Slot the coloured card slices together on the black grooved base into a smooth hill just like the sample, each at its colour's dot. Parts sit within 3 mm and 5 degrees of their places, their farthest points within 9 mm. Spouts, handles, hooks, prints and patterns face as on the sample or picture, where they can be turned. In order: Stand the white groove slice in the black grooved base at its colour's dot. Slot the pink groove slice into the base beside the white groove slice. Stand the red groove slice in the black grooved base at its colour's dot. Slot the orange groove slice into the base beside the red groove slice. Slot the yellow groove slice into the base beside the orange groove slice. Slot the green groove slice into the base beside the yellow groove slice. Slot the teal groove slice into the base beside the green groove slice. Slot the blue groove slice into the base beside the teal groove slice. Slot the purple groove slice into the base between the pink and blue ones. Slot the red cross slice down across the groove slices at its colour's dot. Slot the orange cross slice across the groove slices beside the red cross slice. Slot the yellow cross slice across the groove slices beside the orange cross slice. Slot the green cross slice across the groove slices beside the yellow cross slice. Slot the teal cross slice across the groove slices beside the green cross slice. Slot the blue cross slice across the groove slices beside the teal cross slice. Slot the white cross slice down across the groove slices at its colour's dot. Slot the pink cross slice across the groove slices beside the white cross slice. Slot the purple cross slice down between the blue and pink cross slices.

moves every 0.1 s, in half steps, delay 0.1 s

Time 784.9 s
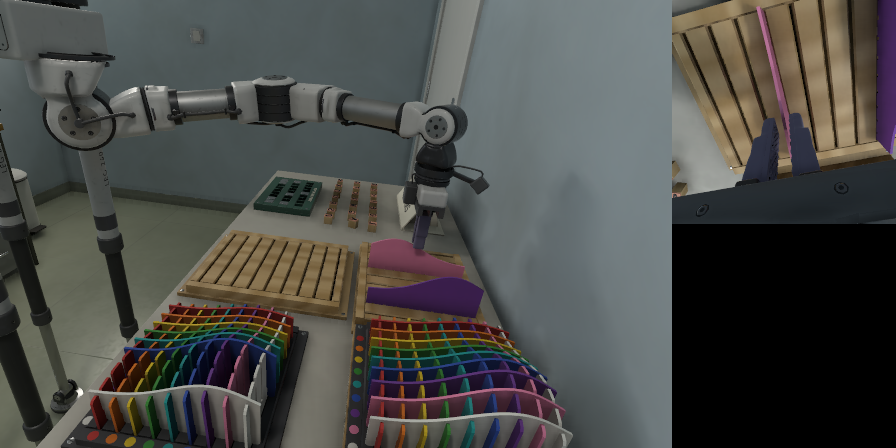C526 R548584412501600499489500401012e469528458

hold
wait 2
R500500500500500500488
hold
hold
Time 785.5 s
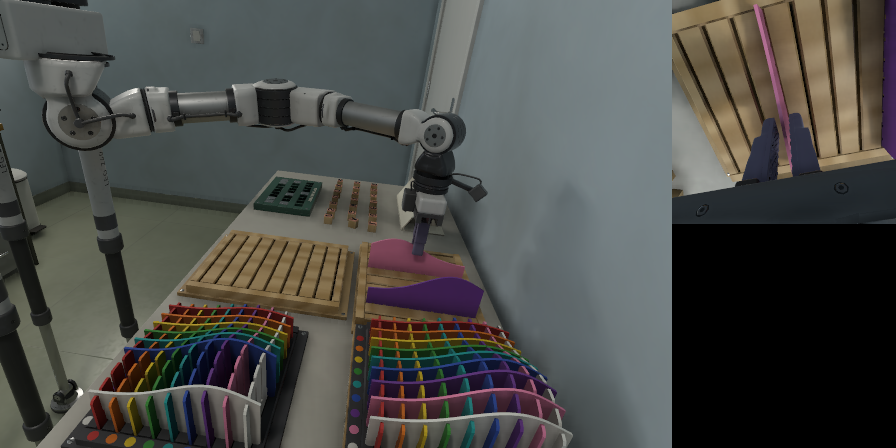C526 R548586411501600499489500401012e470529458

hold
hold
hold
R500492500
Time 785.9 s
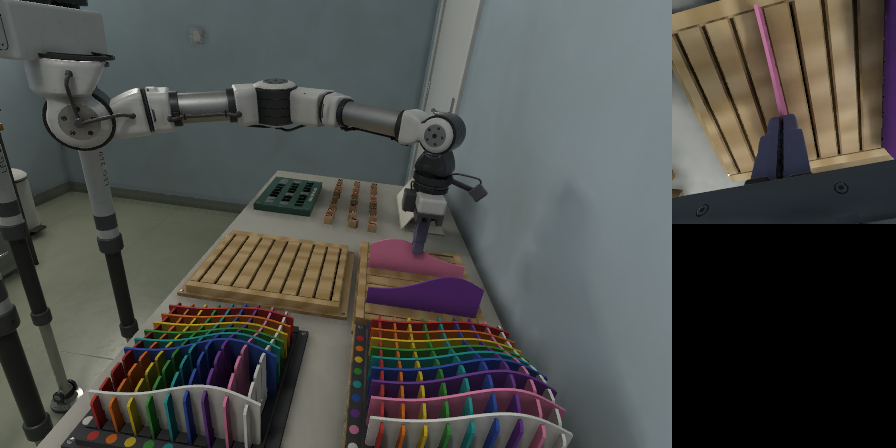C526 R548586411501600499489500401002e470529458

R500478500
R500452500
R500426500
R496412494500502500500
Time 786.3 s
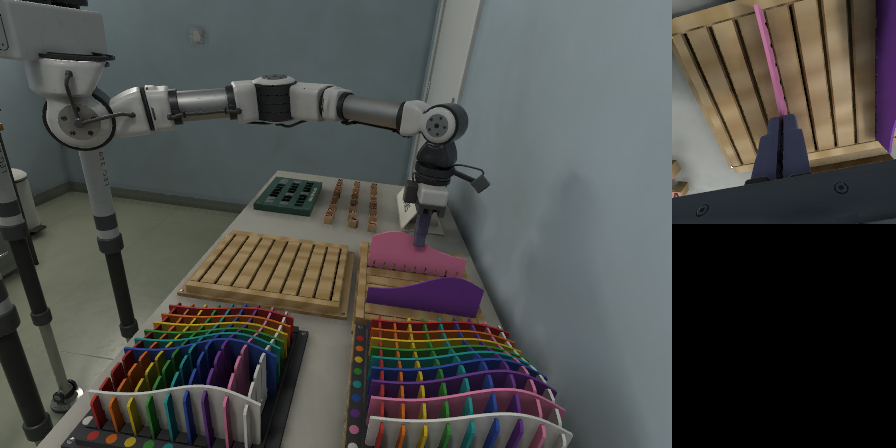C526 R548580411501600499489499401002e469527458

R488414487500508500500
R469428468500522500500
R449444446500544500500
R429462426500568500500
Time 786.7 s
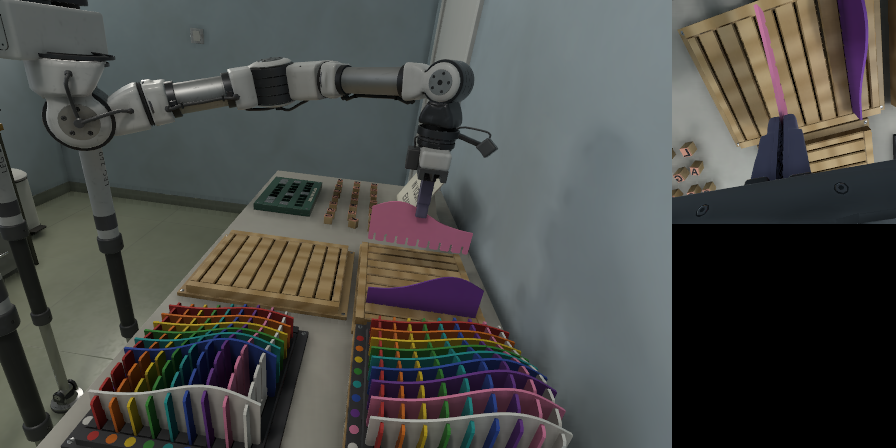C526 R544564407502600499479500402002e468519457

R418474413500590500500
R411482409502602501500
R410486406501606503500
R409486404499606502500e509506480
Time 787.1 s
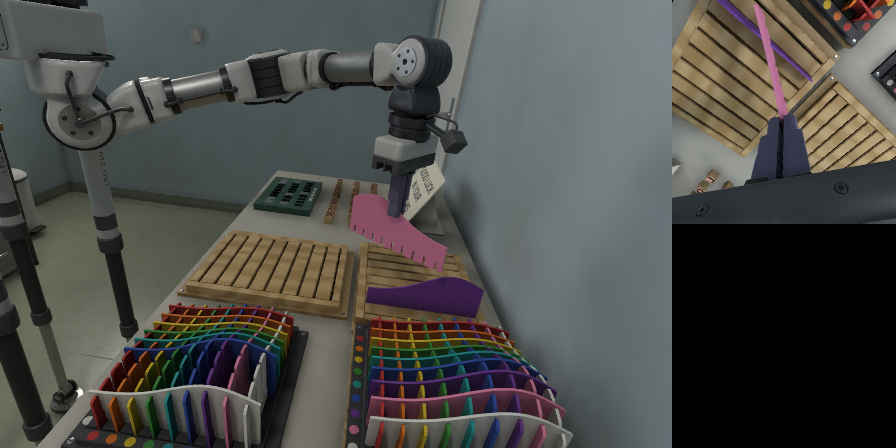C526 R525558388502600500420501440002e467515457

R409488404499606502500
R408488406500608500500
R410488406499608502500
R411486404499606502500
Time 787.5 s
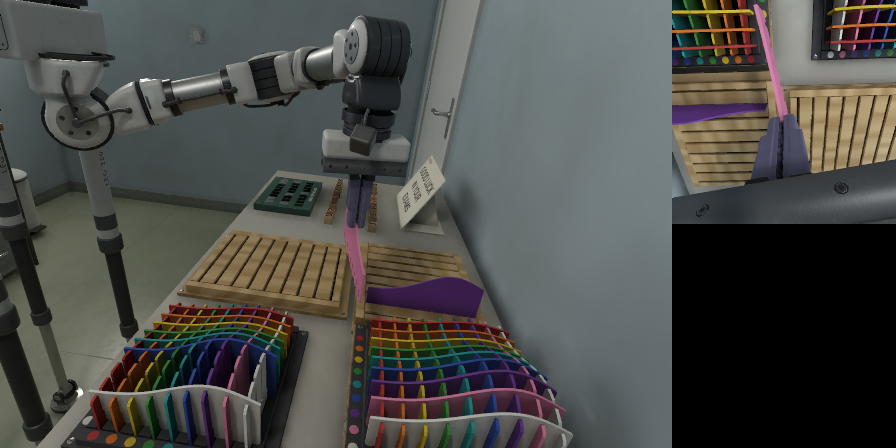C526 R509556371502600500400502501002e469515452

R411486404501606503500
R408486406500606500500e510486436
R408488406500608500500e505478432
R408488406500608500500e504482423
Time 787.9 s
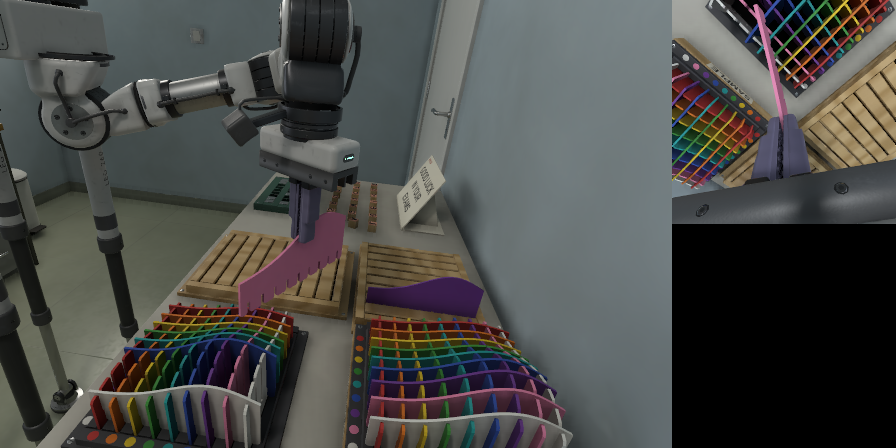C526 R488553350501600500434501575002e472513437

R411490404501606503500e506500413
R415496410499596502500
R421508417499582502500
R437522433500558500500
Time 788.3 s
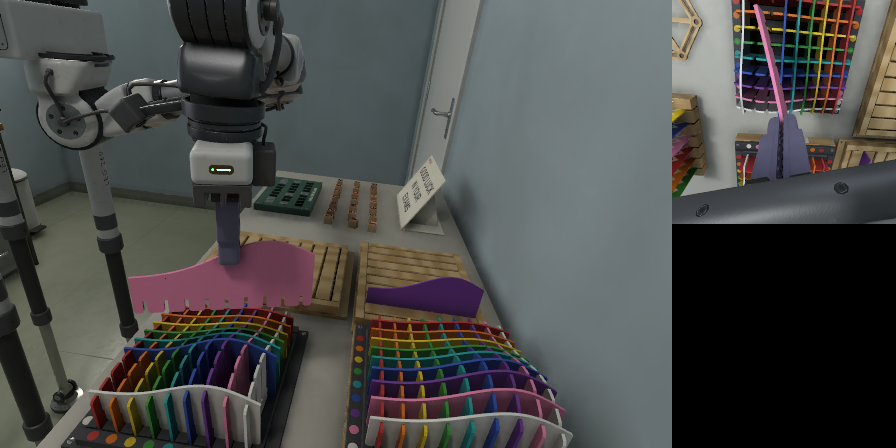C526 R471553332500600500495500600002e473514421

R455538452500534500500
R476540477500516500500
R490528492
hold
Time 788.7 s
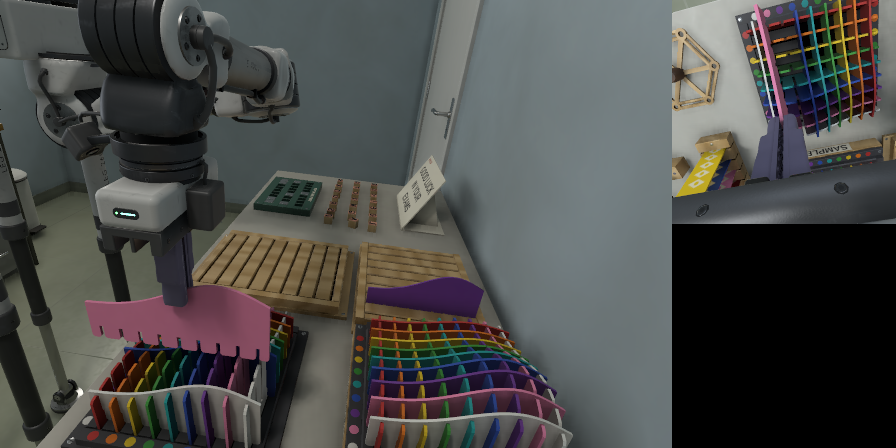C526 R465559325500600501511499599002e473517414

hold
hold
R498516499497500501500
R496534499
R496554501
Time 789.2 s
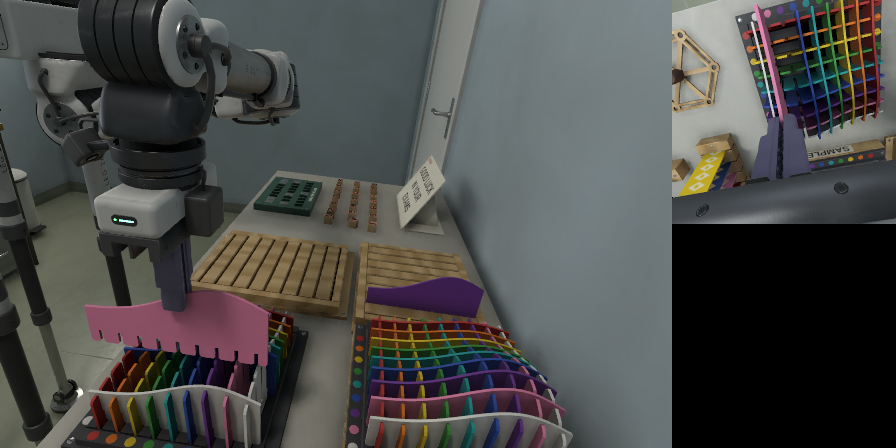C526 R464562325500600499511501599002e473519415

R500564500
R500570500
R500568500
R498554499
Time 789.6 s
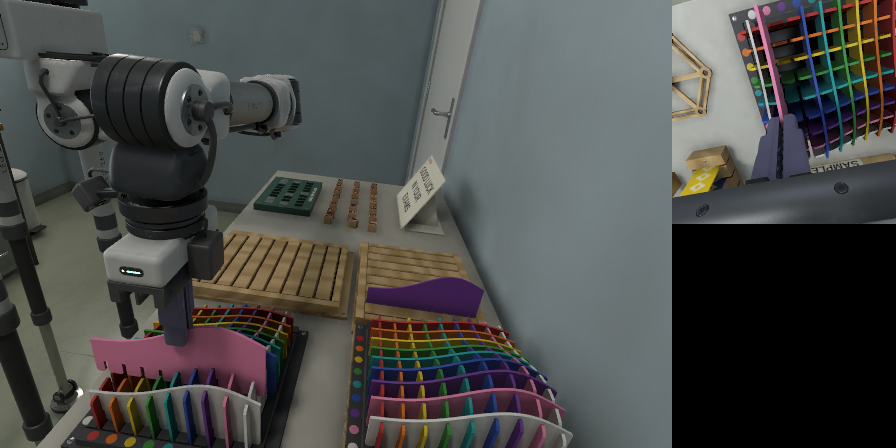C526 R464573325500600499511501599002e474524415

R500536500
R500518500
R502506501
R502504501
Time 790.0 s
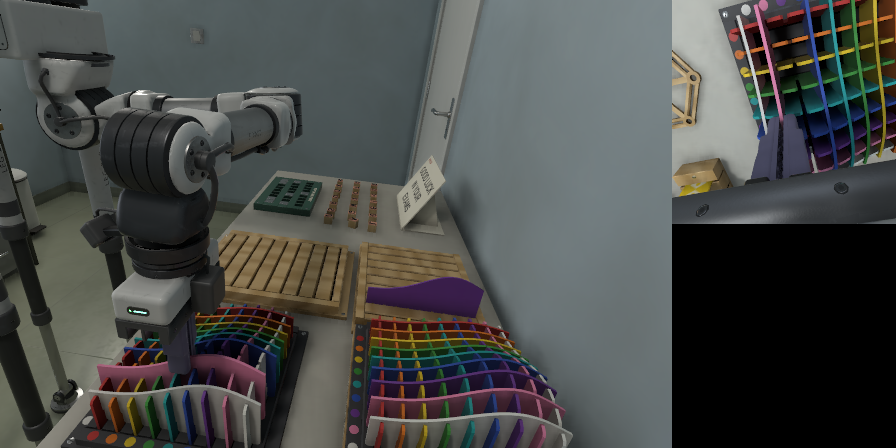C526 R465581325500600499511501599002e475528416

R502502501
R502502501
hold
R503500499
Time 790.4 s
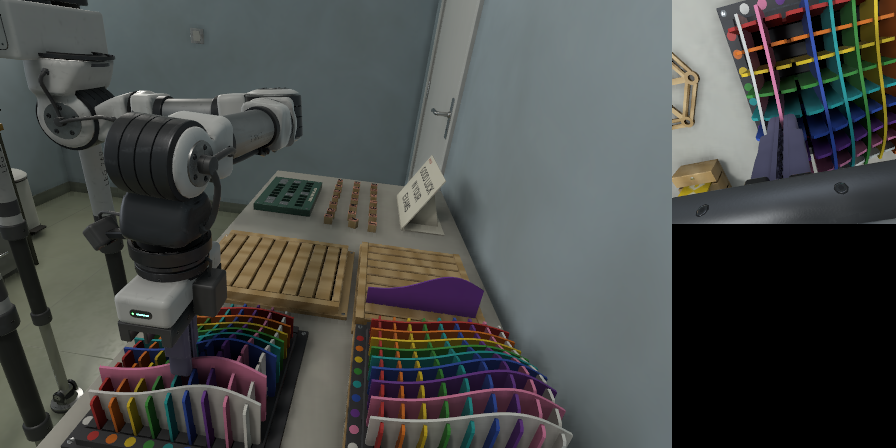C526 R465581325500600499511501599002e475528416

hold
hold
hold
R500500500498500499510
hold
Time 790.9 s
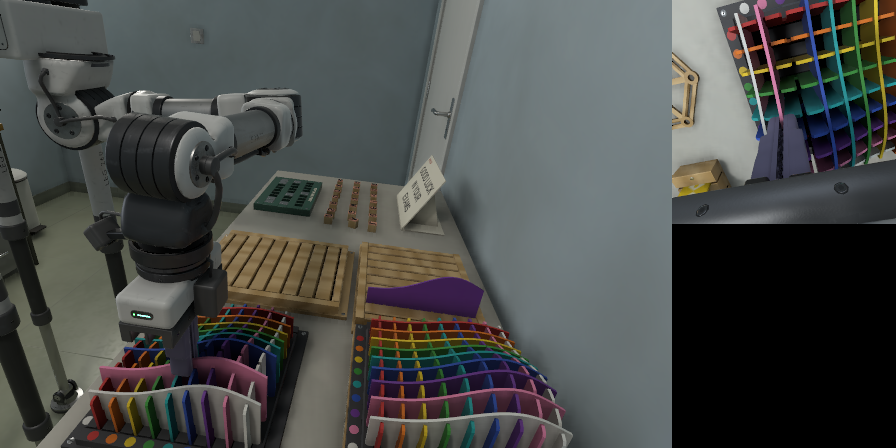C526 R465581325500600500511501599002e475528416

hold
hold
hold
hold
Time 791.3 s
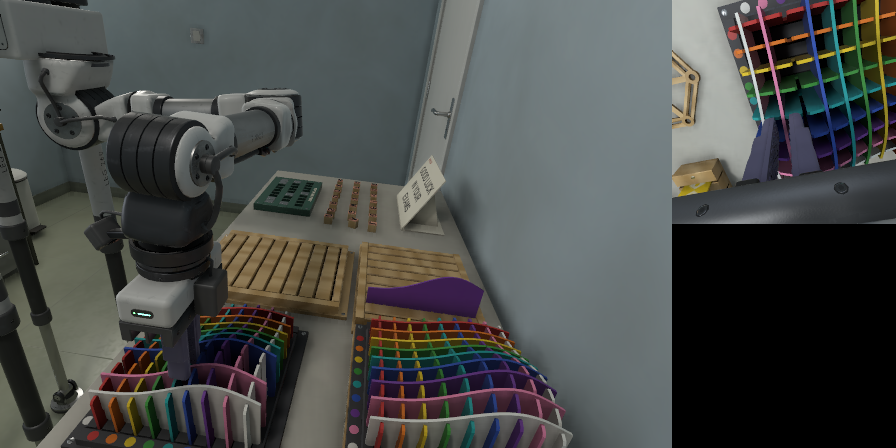C526 R465581325500600499511501599012e475529416

R500494500
R498484499
R494476498
R492476497
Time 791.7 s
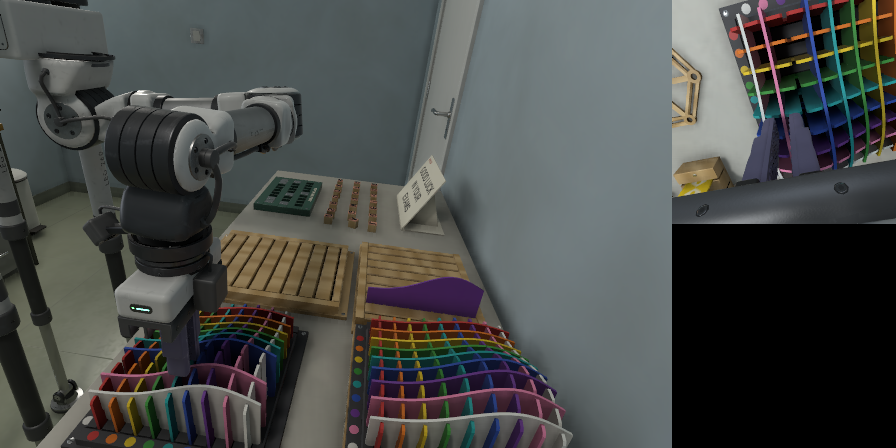C526 R465579325500600499511501599012e475528416

R494484494503500499500
R496494488
R498508487
R501520492
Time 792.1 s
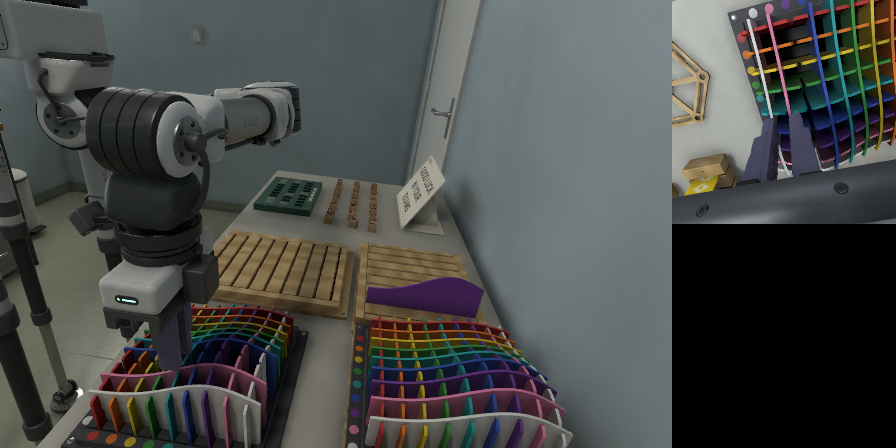C526 R464577323500600500511500599012e474526414

R501526496
R500522500
R500516500
R502512501
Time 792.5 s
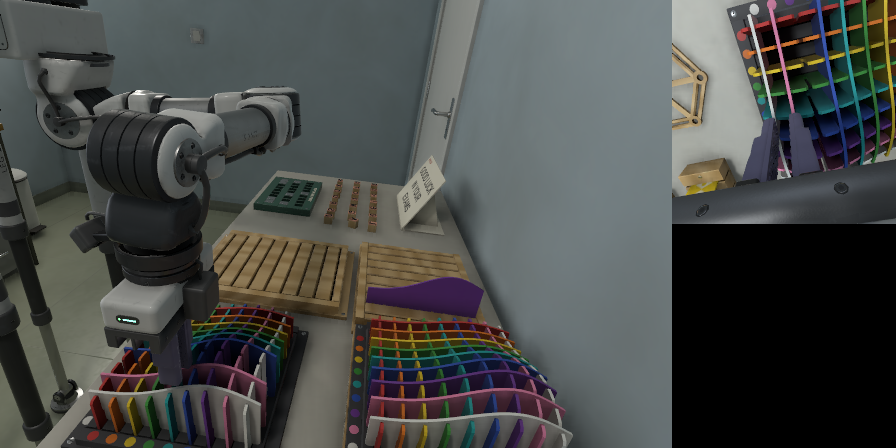C526 R464580323500600500511500599012e475528413

hold
R502512501
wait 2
R502496501499498502500
R506478502499496502500
R519456511499488502500
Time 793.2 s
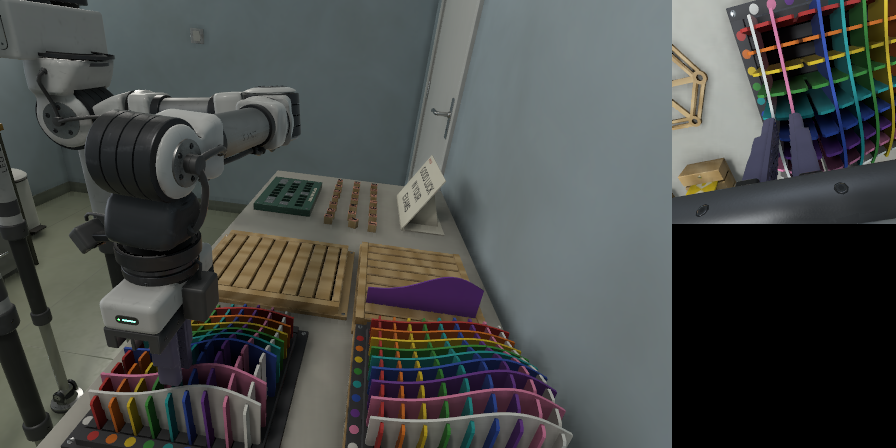C526 R464580323500600500511500599012e475528413

R536446525500474500500
R559456542500446500500
R578472555500420500500
R590488564500402500500
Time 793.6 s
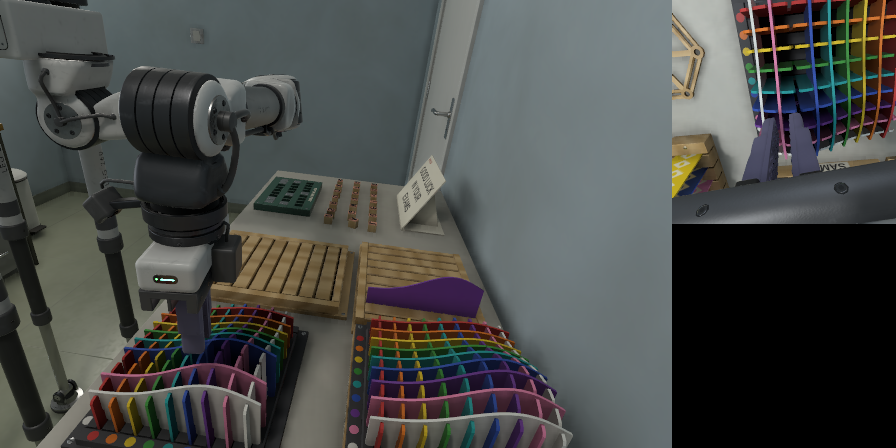C526 R470572327500600499492501600012e474523418

R595496568500394500500
R595502568500392500500
R593502567500390500500
R593502565501390498500e497496539
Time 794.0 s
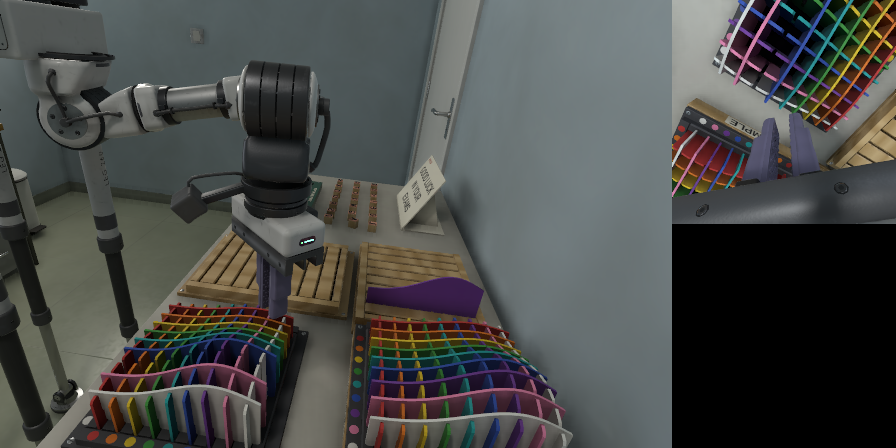C526 R489570340500600499429501571012e474520430

R595502566503390499500
R595502568500392500500
R593502567500392500500
R593502567501390498500
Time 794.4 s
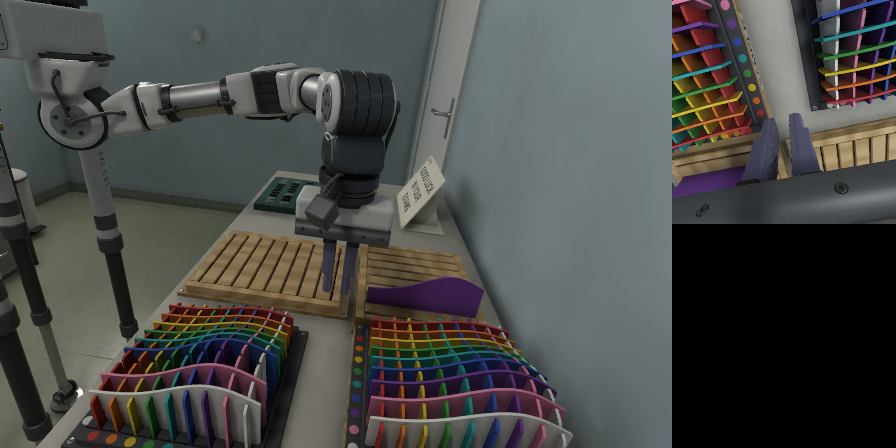C526 R510570355500600499400500493012e473519439

R593502565501390498500
R595502566501390498500
R593504565500392500500
R590510564500398500500
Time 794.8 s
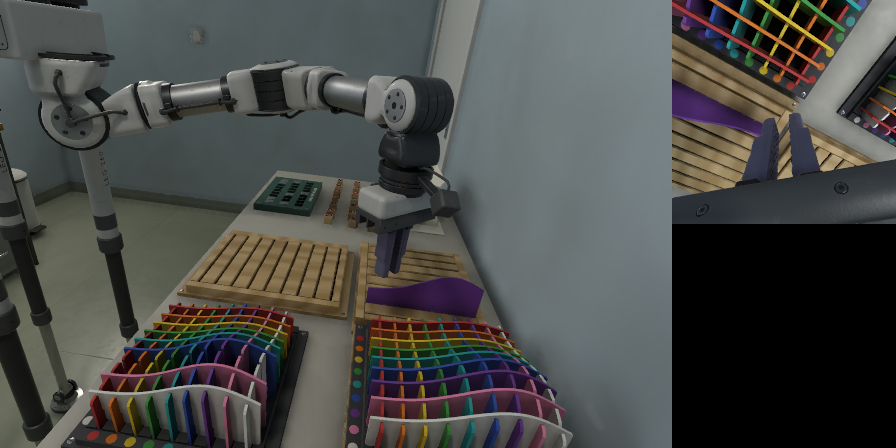C526 R529570369501600499433500426012e473519440

R585522560501406498500
R569538550501432498500
R549552535501458498500
R527558518500482500500
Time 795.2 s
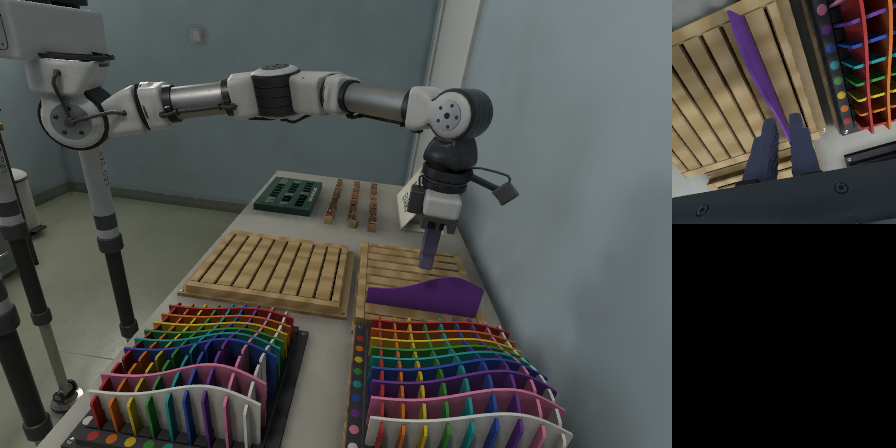C526 R544574379501600499480499402012e474521437

R511556506
R501538498501500498500
R498518499
R500504500
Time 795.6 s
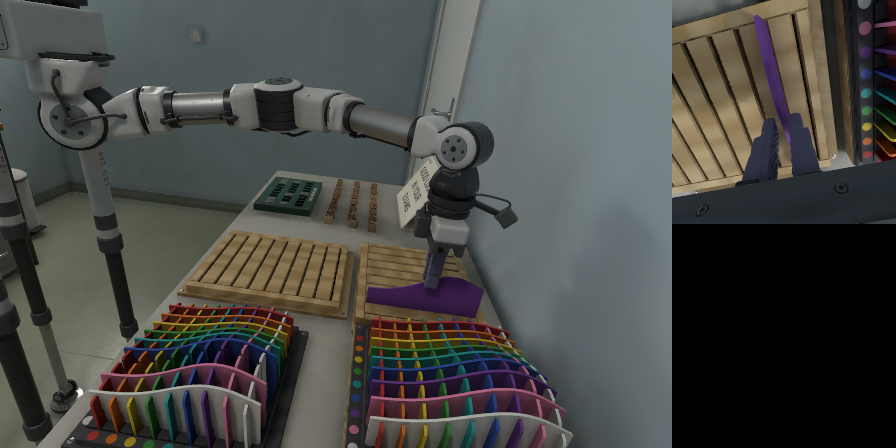C526 R547585381501600499489499401012e475527437

hold
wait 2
R500498500500500500488
hold
R500500500
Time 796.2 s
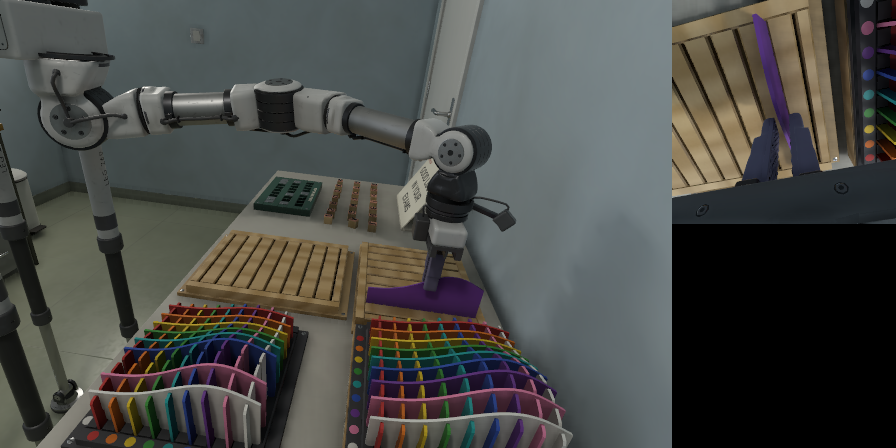C526 R547585381502600500489500401012e475527437

hold
hold
hold
R500498500
R500484500
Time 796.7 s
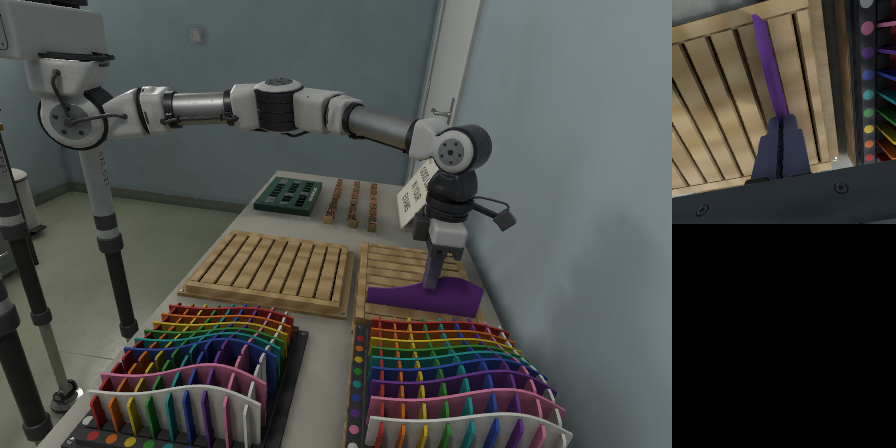C526 R547585381502600500489500401002e475527437

R498466499
R493442495
R483426490
R457424472
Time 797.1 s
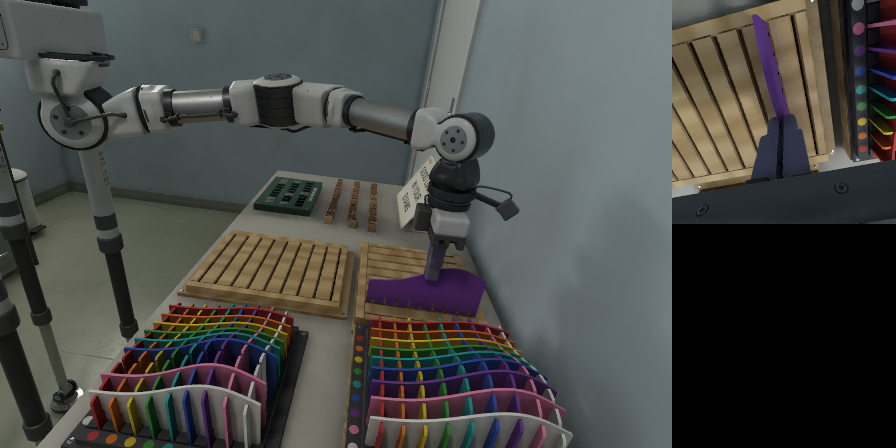C526 R546577381502600500489500401002e474522437

R428432453
R403448438
R391460431
R387470430
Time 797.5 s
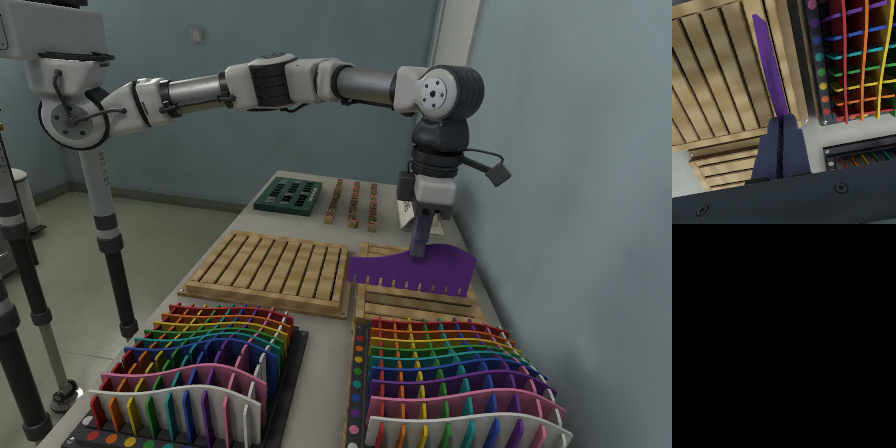C526 R534566373502600500489500401002e472515440

R386472427
R386472427
R384472427
R384472427
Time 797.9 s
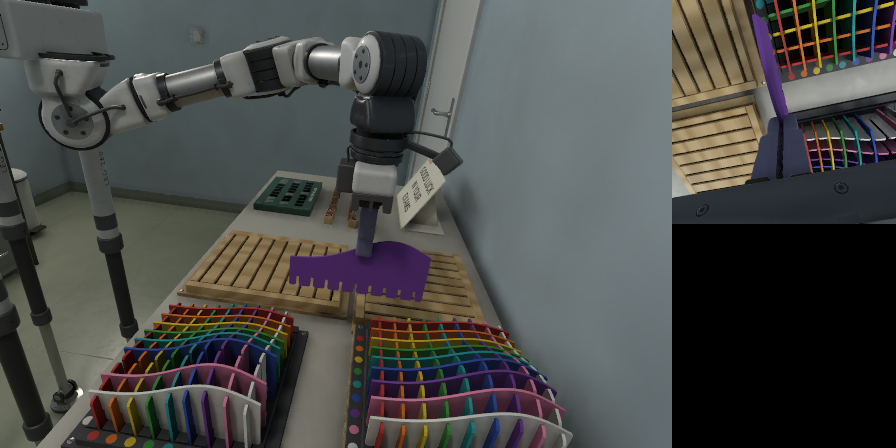C526 R511560359502600500489500401002e470509440

R386472427
R386472427e505498457
R388474428e507510450
R391486431
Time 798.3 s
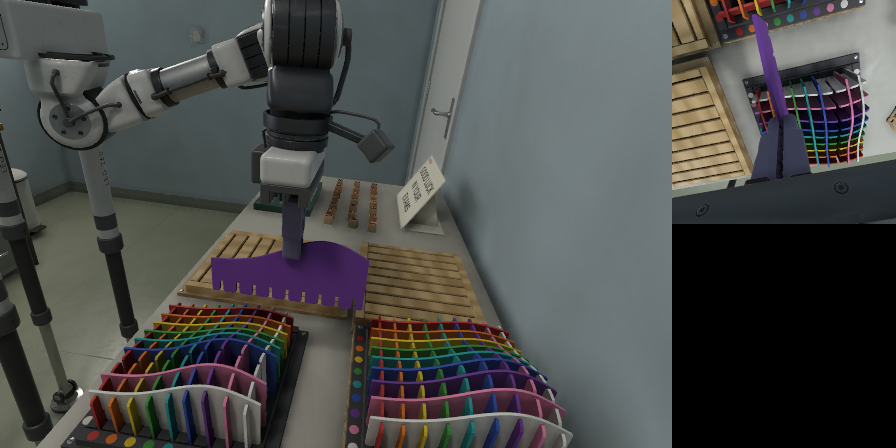C526 R485554343501600500489500401002e470505431

R400500436
R424520452
R451536470
R479534486
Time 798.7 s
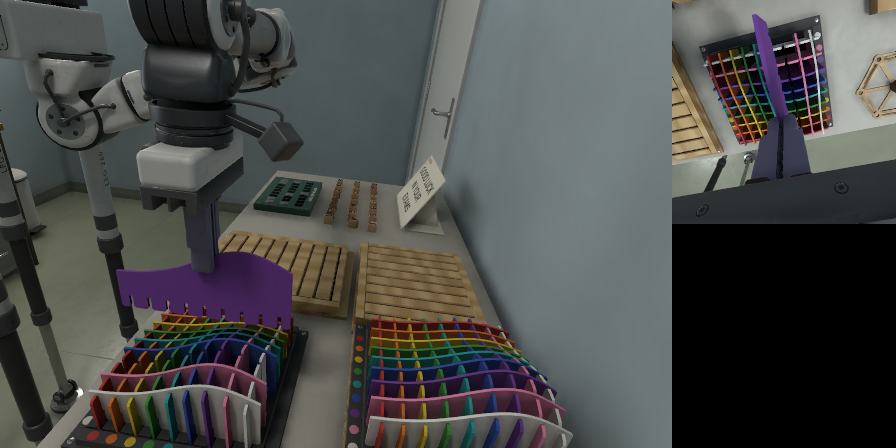C526 R468554332501600500489500401002e469504423

R493518495
R500506500
hold
hold
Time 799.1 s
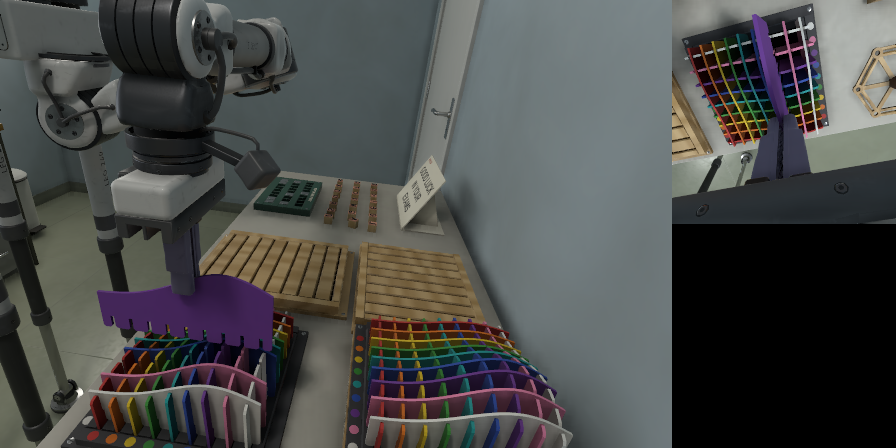C526 R465559330501600500489500401002e470506421

hold
R498516499
R496534501
R496554501
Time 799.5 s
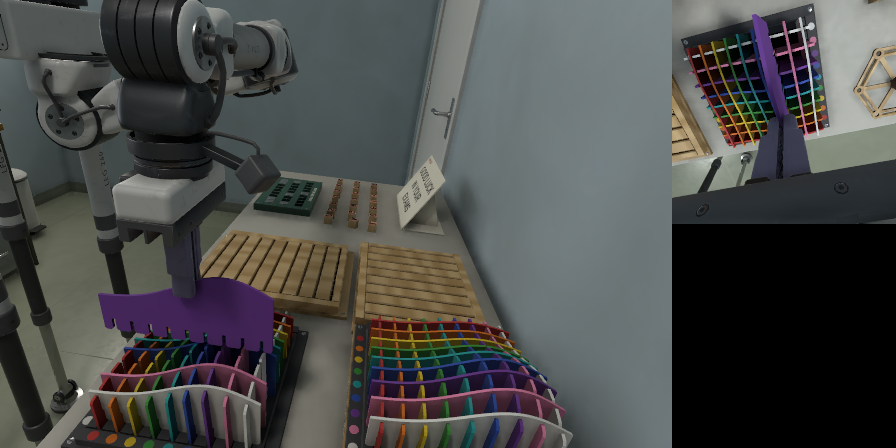C526 R465561330501600500489500401002e470506421

R498564499
R498572499
R500572500
R500558500
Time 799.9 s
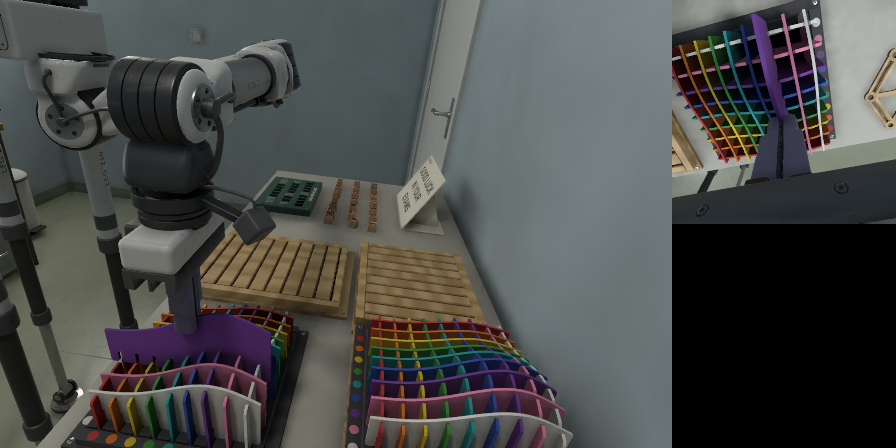C526 R465573330501600500489500401002e472511421

R500540500
R500520500
R502510501
hold
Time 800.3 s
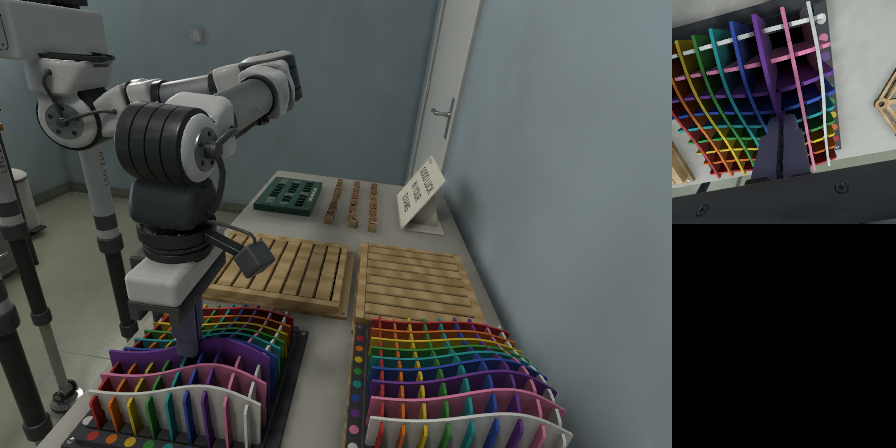C526 R465580331500600500489500401002e473515421

R504506499
R504504499
R503504499
R502504501
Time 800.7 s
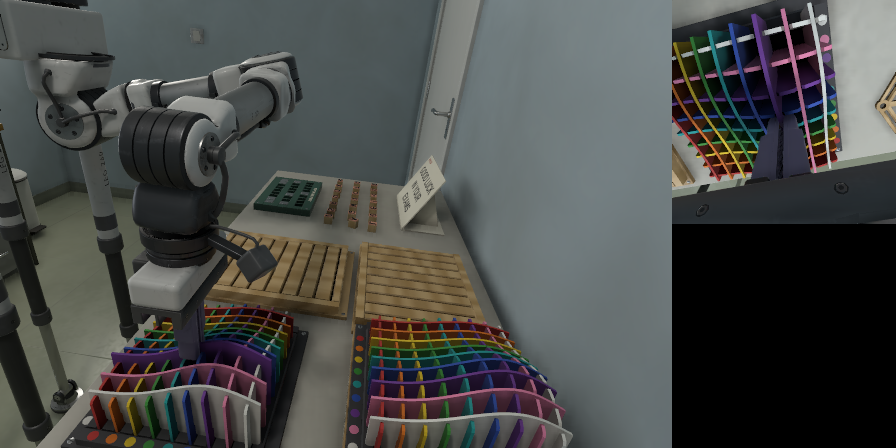C526 R465581331500600500489500401002e473516421

hold
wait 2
R503500499500498500510
hold
hold
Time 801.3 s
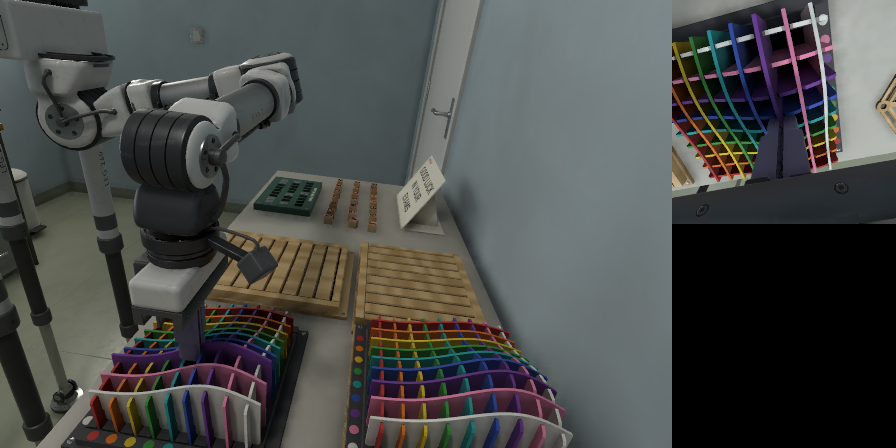C526 R465581331500600500489500401002e473516421

R500500500501500498500
hold
hold
R500494500
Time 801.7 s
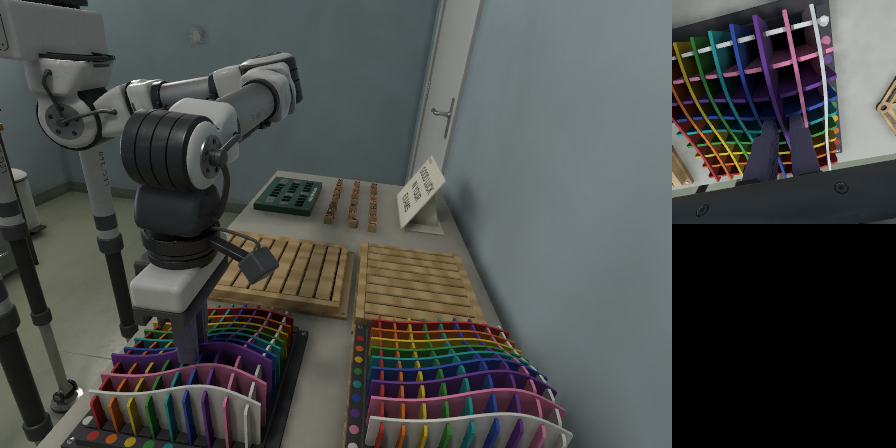C526 R466581331500600500489500401012e473516421

R497480501
R497472503
R494472504
R495484509
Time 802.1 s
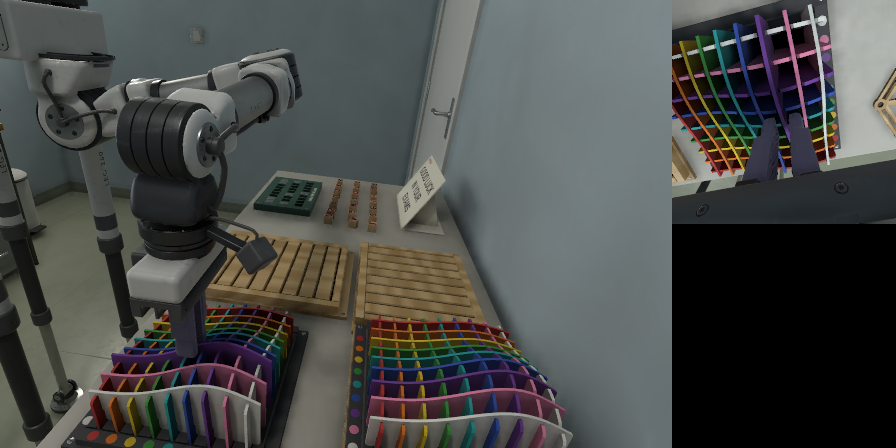C526 R465577331501600500489500401012e472513421

R497494514
R501508515
R504520508
R504526501
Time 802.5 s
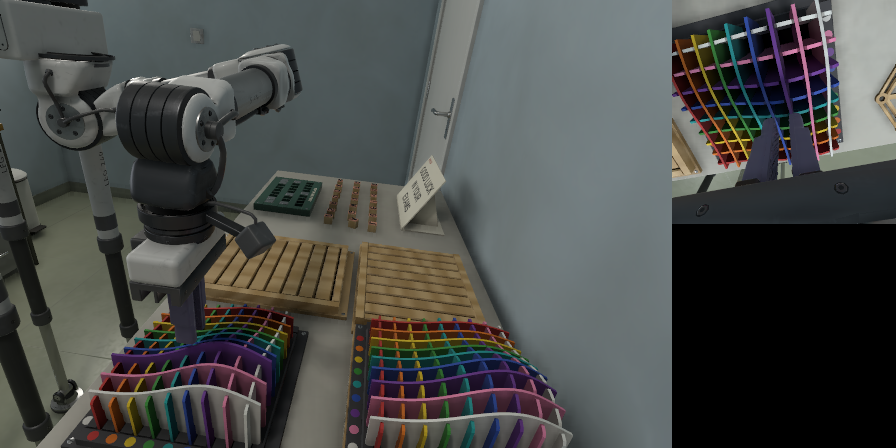C526 R465576333500600500489500401012e472513423

R503522499
R500516500
R500512500
hold
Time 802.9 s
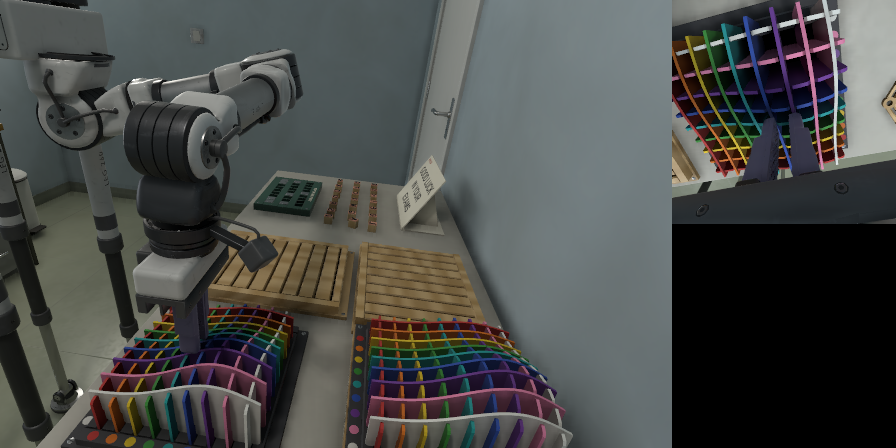C526 R465580333500600500489500401012e473515423

R503508499
hold
R503508499500500500500
hold
R503504499
R503488499e501502503
R504466501
R510426508
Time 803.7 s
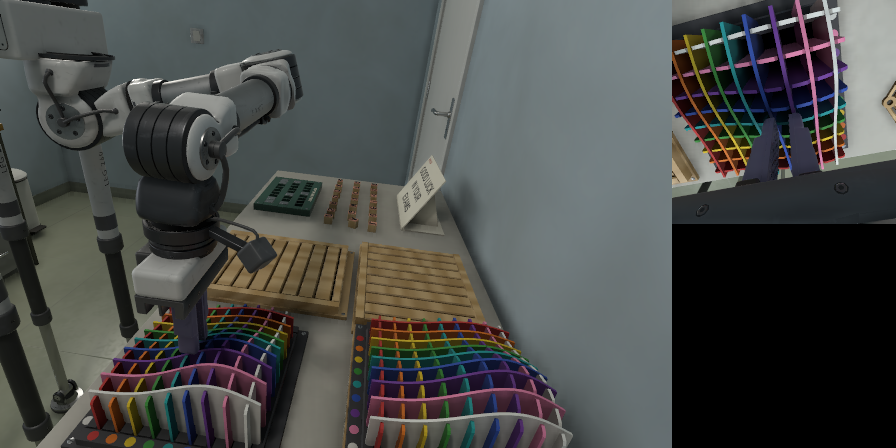C526 R465579333500600500489500401012e473515424

R517394517
R533382531
R548388545
R551406548
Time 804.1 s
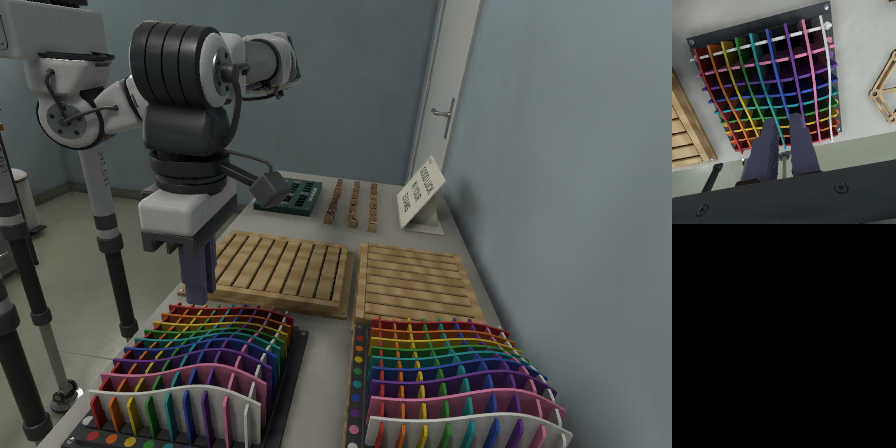C526 R470559338501600500489500401012e470505430

R543426541
R525458524
R513480511
hold
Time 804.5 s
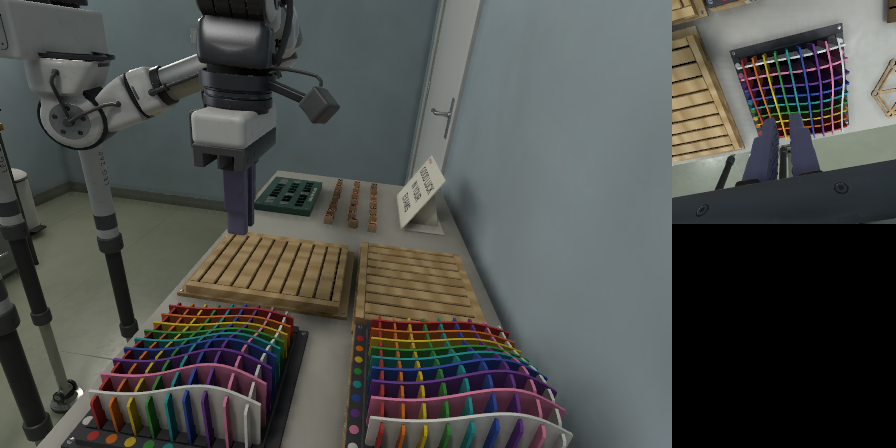C526 R477546344501600499489500401012e468501434

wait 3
R500502500500500500540
R500500500500500500540
R500500500500500500540
R500500500500500500540
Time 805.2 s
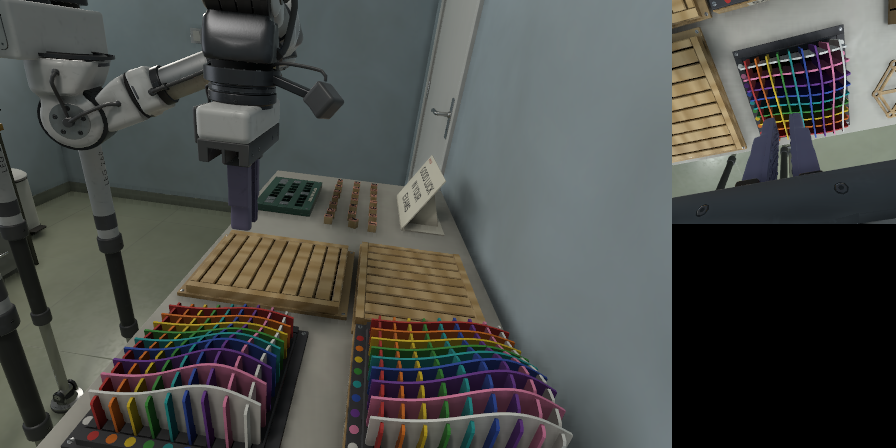C526 R477546345500600500489500401012e468501434

R500500500500500500540
R500500500500500500540
R500500500500500500535
hold
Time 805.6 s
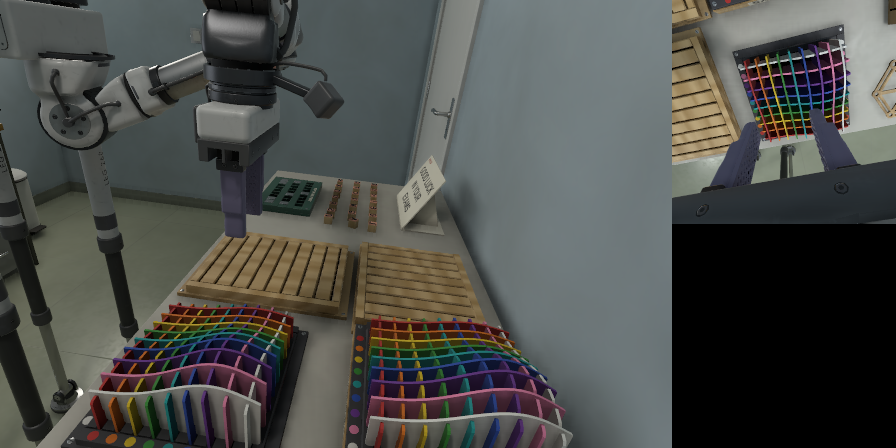C526 R477546345501600500489500401056e468501434

hold
hold
hold
hold
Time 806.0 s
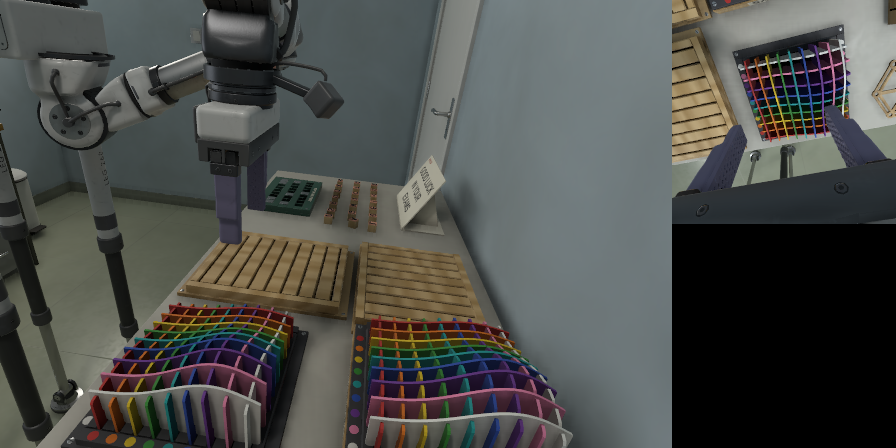C526 R477546345501600500489500401077e468501434

hold
hold
hold
hold
